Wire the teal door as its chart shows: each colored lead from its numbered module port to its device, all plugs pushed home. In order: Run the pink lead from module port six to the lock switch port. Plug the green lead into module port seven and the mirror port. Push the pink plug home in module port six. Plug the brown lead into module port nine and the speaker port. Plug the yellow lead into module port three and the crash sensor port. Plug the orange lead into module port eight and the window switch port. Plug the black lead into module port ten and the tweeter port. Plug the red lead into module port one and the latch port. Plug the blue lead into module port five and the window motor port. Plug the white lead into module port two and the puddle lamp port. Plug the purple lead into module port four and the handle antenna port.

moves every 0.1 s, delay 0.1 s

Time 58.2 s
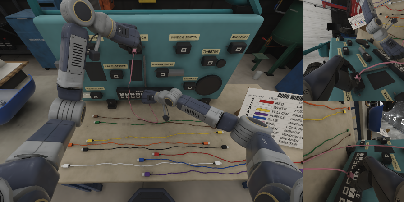C549 R496640373498571570400500498005t516535624i516564625m506544571r490540563l478540558e586596295 L481562375502573568400499503010t515471624i515435626m506456574r490460566l479460559e431584305 E500548

R502503508501501499500t500503499i500496499m500500497r500500497l501501498
R502505510t500502500i500498500m500501498r500501498l500501498
R502505509t500501500i500499500r500501499l500500499
R501505506t500501500i500499500m500500501r500500501l500499500
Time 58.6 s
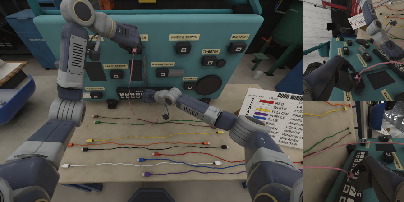C549 R497642377499571571400500499005t515534624i515564625m506544567r490541560l479541554e584595296 L481562375502573568400499503010t515471624i515435626m506456574r490460566l479460559e431584305 E500548

R500504503t500500499m500499502r500500502l500499502
Ri499500500m500499503r500500503
Rt501500500m500500503r500500502l501500502
R500499499r500499502
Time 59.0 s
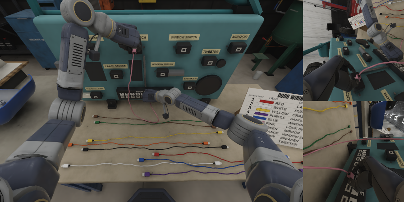C549 R497644379499570571400500499006t515534624i515565626m506543569r490541562l478540556e583595296 L481562375502573568400499503010t515471624i515435626m506456574r490460566l479460559e431584305 E500548

R500499499t500505499i501495498
Rt501512497i502489497m500500499r500500499l500500499
Rt501516495i503485495m500500497r500500497l500500498
hold
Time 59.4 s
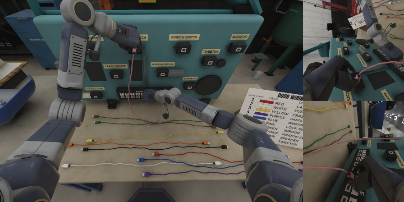C549 R497644379499570571400500499003t516535624i516563625m506544570r490541563l479540556e583595296 L481562375502573568400499503010t515471624i515435626m506456574r490460566l479460559e431584305 E500548

Ri502485495m500500497r500500497l500501498
Rt501514495m500500497r500500497l500501498
Rm500500497l500501498
Rm500500497r500501498l500501498
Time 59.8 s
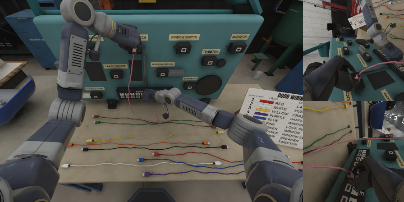C549 R497644379499570571400500499003t516536624i516563625m507544566r490540559l478541554e583595297 L481562375502573568400499503010t515471624i515435626m506456574r490460566l479460559e431584305 E500548

hold
hold
R500501499503499499500t502518493i503482494m500501499r499501499l500500499
R500502499506499498500t503526488i504474489
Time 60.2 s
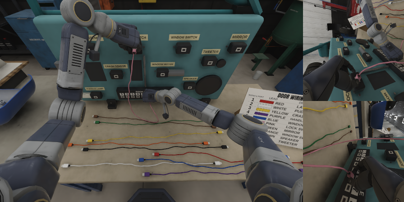C549 R497644379499569572400501498003t516536624i516563625m507544563r490542557l478542552e583596296 L481562375502573568400499503010t515471624i515435626m506456574r490460566l479460559e431584305 E500548

R500502502t503527488i504473488r500501499
R500500504502500499500i502472487r500501499
R501499505t506525489i497472487
R502498505t508525489
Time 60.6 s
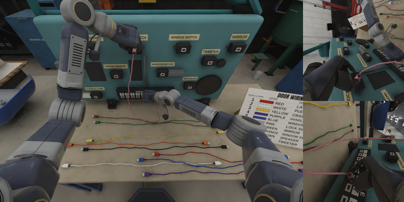C549 R497645381500567575400503497002t514537623i517563625m507545563r490543556l478542551e582596297 L481562375502573569400499503010t515471624i515435626m506456574r490460566l479460559e431584306 E500548

R502498505t507527487i503473488
R502499506
R503499506500501499500
R504499506501501498500
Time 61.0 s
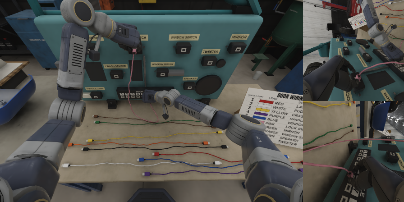C549 R497645382500567575400504497002t518537623i516563625m507545563r490543556l478542551e582596298 L481562375502573569400499503010t515471624i515435626m506456574r490460566l479460559e431584306 E500548

R502500504501501499500
R503500502500501502500t502525488
R503499502
hold
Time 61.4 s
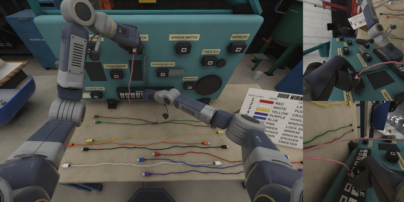C549 R497645382500567574400502497001t519538623i516563625m507545563r490543556l478542551e582596297 L481562375502573569400499503010t515471624i515435626m506456574r490460566l479460559e432584306 E500548

hold
hold
R502497501500501497500
R502496501500501495500t501525488e497491507
R502497502500501496500
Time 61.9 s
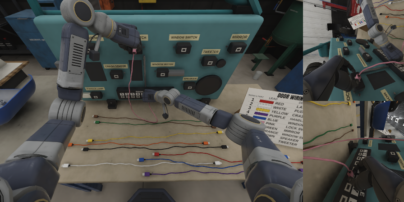C549 R497644382502567574400505497001t519538623i516563625m507545563r490543556l478542551e581594298 L481562375502573568400499503010t515471624i515435626m506456574r490460566l479460559e432584306 E500548

R504497503
R505498505t499525489i505472488
R505498507
R505498508501501498500
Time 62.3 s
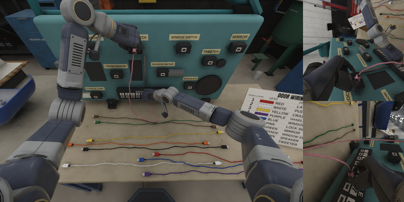C549 R497644382503567574400508497001t519538623i515563625m507545563r490543556l478542551e581593299 L481562375502573569400499503010t515471624i515435626m506456574r490460566l479460559e432583306 E500548

R505498508501501496500
R505499507501501496500
R505500507501501497500
R506499507501502501500
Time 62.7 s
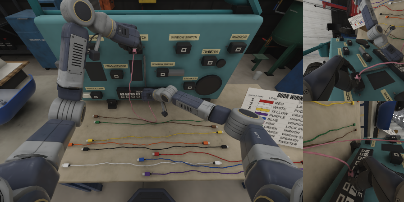C549 R497644383506567574401512497001t520538623i515563625m507545563r490543556l478542551e579592301 L481562375502573569400499503010t515471624i515435626m506456574r490460566l479460559e432583306 E500548

R507498506501502505500t497524489
R507498506501501507500
R506498507501501506500
R505498506501501501500
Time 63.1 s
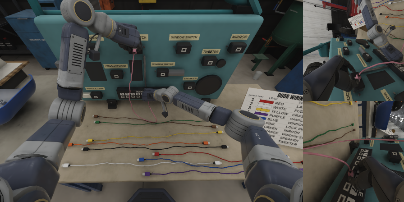C549 R497644383501568573400505497001t519538623i515563625m507545563r490543556l478542551e581593299 L481562375502573569400499503010t515471624i515435626m506456574r490460566l479460559e432583306 E500548

R504498506502501497500
R504498507502502497500
R505498507501502498500
R505498507
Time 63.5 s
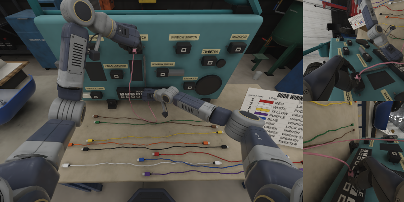C549 R497644383503568574400507497001t519538623i515563625m507545563r490543556l478542551e580593300 L481562375502573569400499503010t515471624i515435626m506456574r490460566l479460559e432583306 E500548

R505498507501501500500t496524489i505471487
hold
hold
hold
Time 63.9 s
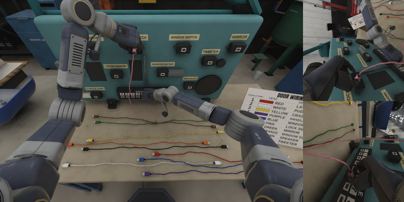C549 R497644383503568573400507497001t519538623i518564625m507545563r490543556l478542551e580593300 L481562376502573569400499503010t515471624i515435626m506456574r490460566l479460559e432583306 E500548

R503499502
R502500499
R502500498
R501499497
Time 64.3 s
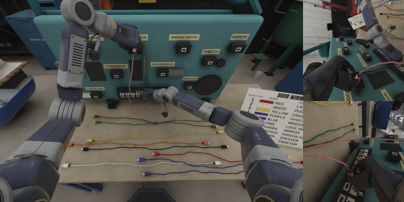C549 R497644382503567574400507498001t518538623i518564625m507545563r490543556l478542551e581593299 L481562375502573568400499503010t515471624i515435626m506456574r490460566l479460559e432583306 E500548

R501499497
hold
hold
R501499499
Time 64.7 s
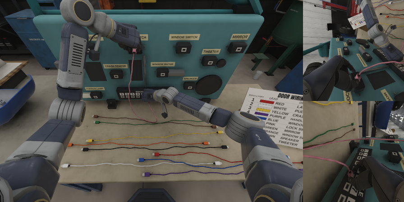C549 R497644382504567574400507498001t518538623i518564625m507545563r490543556l478542551e581594298 L481562375502573568400499503010t515471624i515435626m506456574r490460566l479460559e432583305 E500548

hold
R501499500
R501499501t498519492i502477491
R501499501t499506498i500492498
Rt500499500i500501500
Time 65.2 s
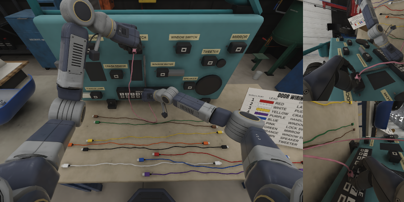C549 R497644382504567574400507498002t518537623i518564625m507545563r490543556l478542551e580594299 L481562375502573569400499503010t515471624i515435626m506456574r490460566l479460559e432583306 E500548

R501499499
R501497497
R500495493
R500492490
